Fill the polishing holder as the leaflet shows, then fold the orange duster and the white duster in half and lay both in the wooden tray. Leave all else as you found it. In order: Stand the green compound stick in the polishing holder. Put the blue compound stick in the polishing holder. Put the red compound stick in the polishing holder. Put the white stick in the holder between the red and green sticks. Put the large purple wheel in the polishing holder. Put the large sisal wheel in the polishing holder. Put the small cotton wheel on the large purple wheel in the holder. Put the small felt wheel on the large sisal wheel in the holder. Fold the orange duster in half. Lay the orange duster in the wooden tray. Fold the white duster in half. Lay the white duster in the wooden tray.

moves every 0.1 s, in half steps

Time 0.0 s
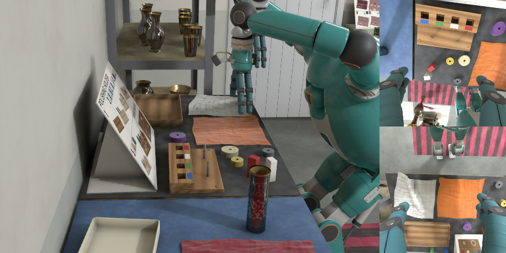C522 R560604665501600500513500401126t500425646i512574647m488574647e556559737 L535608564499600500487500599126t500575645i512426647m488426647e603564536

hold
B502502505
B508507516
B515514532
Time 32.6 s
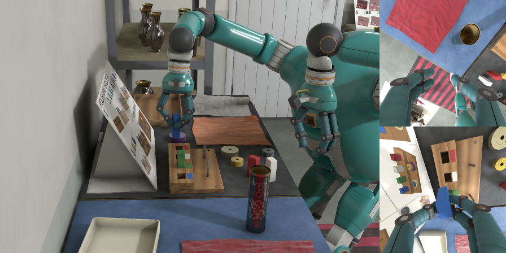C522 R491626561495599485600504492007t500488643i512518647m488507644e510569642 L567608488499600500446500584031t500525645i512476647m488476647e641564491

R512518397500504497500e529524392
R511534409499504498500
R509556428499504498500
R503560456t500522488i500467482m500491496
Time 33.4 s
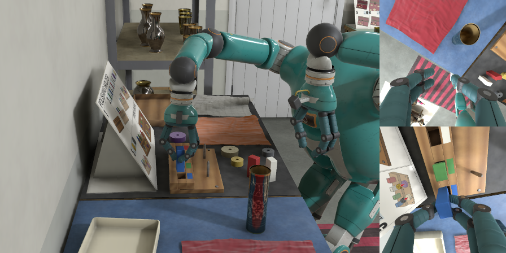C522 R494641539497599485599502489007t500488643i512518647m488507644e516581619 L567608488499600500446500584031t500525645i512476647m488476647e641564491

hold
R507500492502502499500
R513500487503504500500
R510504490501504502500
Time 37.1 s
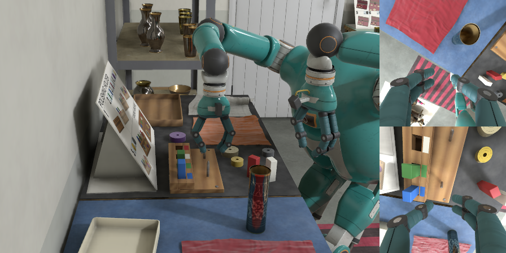C522 R519635544501600492595502532035t500473646i512525646m488526646e516573623 L567608488499600500446500584031t500525645i512476647m488476647e641564491

R565506520506462501500
R565508520506462501500t500498500i500502500m500502500e504490502
R565508517506464501500
R565508517506464501500t500498500i500502500m500502500
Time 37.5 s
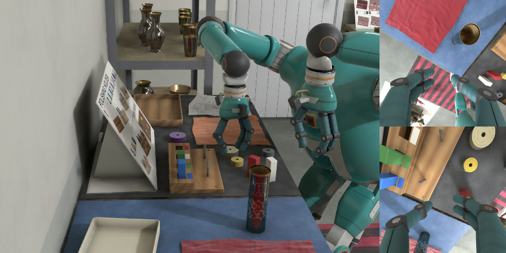C522 R533637548501600496582501557039t500471646i512527646m488528647e517571623 L567608488499600500446500584031t500525645i512476647m488476647e641564491

R566508518504464502500
R561508518504466502500i500502500
R550506514504470502500m500501500e510492490
R533504509503480500500
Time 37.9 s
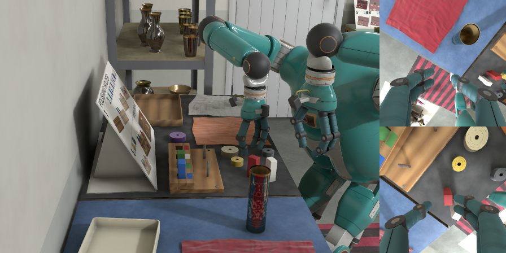C522 R545639552500600500565500576042t500470646i512529646m488529647e519571621 L567608488499600500446500584031t500525645i512476647m488476647e641564491

R515502506
R503502503500498500500
hold
hold
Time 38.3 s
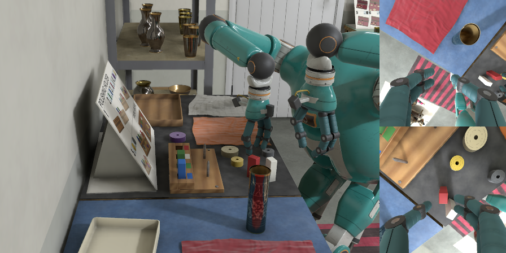C522 R547639553500600500562500579042t500470646i512529646m488529647e519570621 L567608488499600500446500584031t500525645i512476647m488476647e641564491

R503518500500506500500
R506536501500510500500t500501500
R506544501t500505499i500497500m500496500
R502544499t500503500m500497500
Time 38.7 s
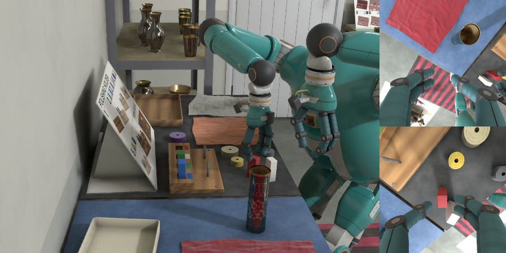C522 R548645553500600500565500576040t500471646i512529646m488529647e518573620 L567608488499600500446500584031t500525645i512476647m488476647e641564491

R500540500t500506498i500496499m500496499e498516494
R498532501t500513497i500490498m500490498e499510496
R500518500t500499500i500499500m500499500
Rm500502501
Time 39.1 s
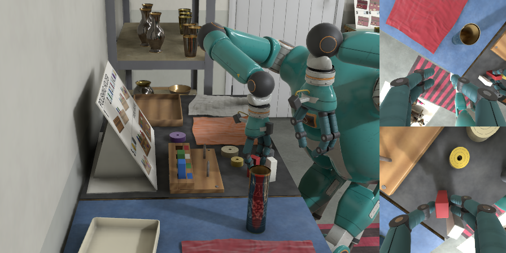C522 R548652553500600500565500576024t500480644i512522645m488522645e518576619 L567607488499600500446500584031t500525645i512476647m488476647e641564491

hold
Rt500503501i500497501m500497501
Rt500511501i500489501m500488500
hold
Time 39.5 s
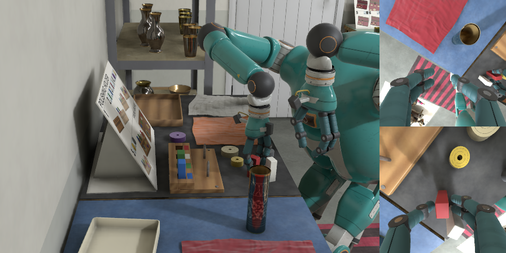C522 R548652553500600500565500576026t500478646i512522647m488522647e518576619 L567608488499600500446500584031t500525645i512476647m488476647e641564491

Rt500503499i500497499m500496499
Rt500513494i500490496m500490496
Rt500525487i500482492m500482492
Rt500531483i500476489m500476489
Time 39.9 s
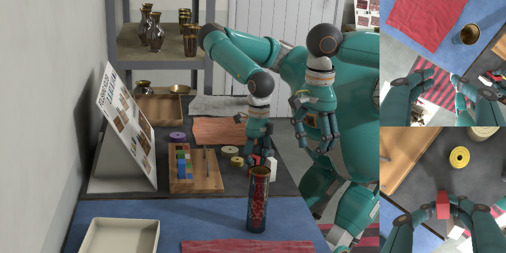C522 R548652553500600500565500576015t500484644i512516646m488516646e518576619 L567608488499600500446500584031t500525645i512476647m488476647e641564491

Rm500476489
Ri500475488m500475488
hold
hold
R497490503500502500500
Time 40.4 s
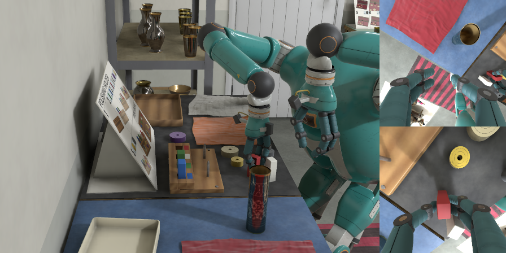C522 R548652553500600500565500576014t500485644i512516646m488516646e518576619 L567608488499600500446500584031t500525645i512476647m488476647e641564491

R489478506500504500500
R471466515500512500500
R455458526500520500500
R438454535500526500500e481474556
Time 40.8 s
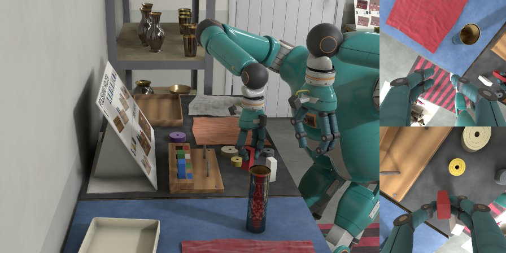C522 R542645556500600500572500570014t500485644i512516646m488516646e516573624 L567608488499600500446500584031t500525645i512476647m488476647e641564491

R426458542500530500500e481476562
R420462544500534500500e480482565
R420466544500534500500e483486562
R420468544500534500500e485492558
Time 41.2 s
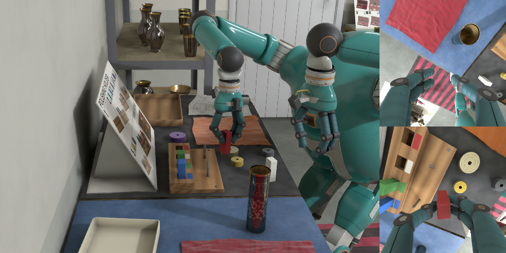C522 R526637565500600499586500550014t500485644i512516646m488516646e511569638 L567608488499600500446500584031t500525645i512476647m488476647e641564491

R418468545502534499500e488492556
R418472545502534499500e492494550
R418476545501534502500e493496549
R420490547501534502500e491506546
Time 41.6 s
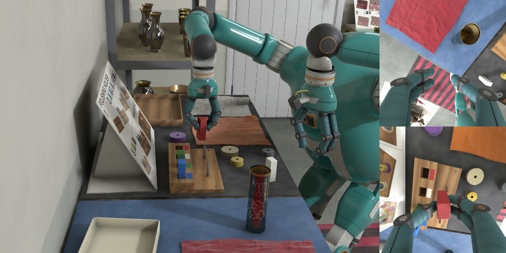C522 R508631575500600500596500527014t500485644i512516646m488516646e509568649 L567608488499600500446500584031t500525645i512476647m488476647e641565491

R423504544501532502500e492508538
R436532536500526500500e490516526
R456548522500518500500
R477544513500510500500
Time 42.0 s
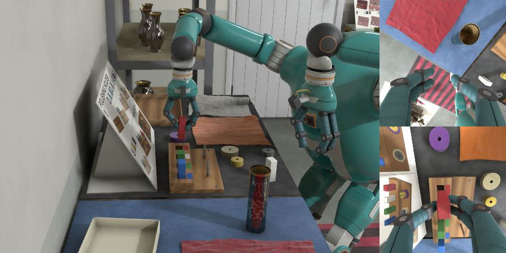C522 R495636583501600500600499507014t500485644i512516646m488516646e507571656 L567608488499600500446500584031t500525645i512476647m488476647e641564491

R491530505
R500516500
hold
hold
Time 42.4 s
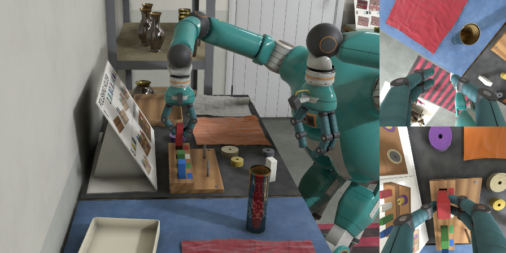C522 R493641583500600500600500506014t500485644i512516646m488516646e506573656 L567608488499600500446500584031t500525645i512476647m488476647e641564491

R500498500
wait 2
R500504500500502497500
R498510501499502493500
R498514501
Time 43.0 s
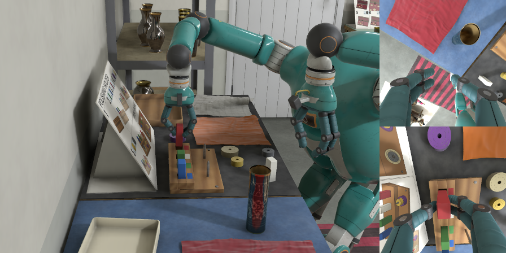C522 R493642583503600500600497505014t500485644i512516646m488516646e506574656 L567608488499600500446500584031t500525645i512476647m488476647e641564491

R498516501
R500520500
R501522502
R501520502
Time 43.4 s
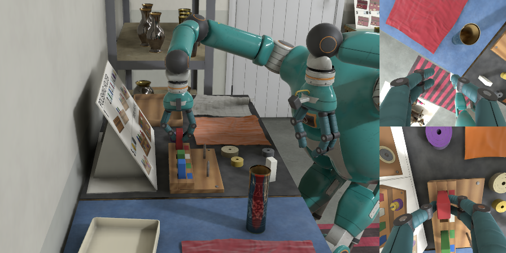C522 R493646584504600500600496505014t500485644i512516646m488516646e505576656 L567608488499600500446500584031t500525645i512476647m488476647e641564491

R500518500
R500514500
R500508500
R500504500
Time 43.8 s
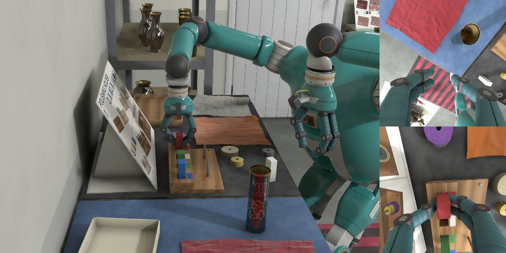C522 R493649584504600500600496505014t500485644i512516646m488516646e505578656 L567608488499600500446500584031t500525645i512476647m488476647e641564491

Rt500528485m500474488
hold
hold
Rt500515494i500487495m500486495
Rt500501500i500499500m500500501
